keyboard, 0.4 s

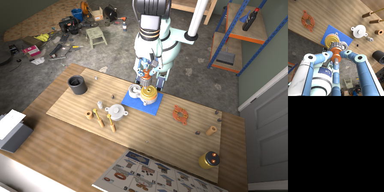R 26 395 395, 0 100 -1, -94 0 35, 21, tips 0 -18 146, 16 10 146, -16 9 146. Base. Camera 1438, 3 82 57, 100 -4 0

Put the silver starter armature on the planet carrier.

> d16 f8 w6 x15
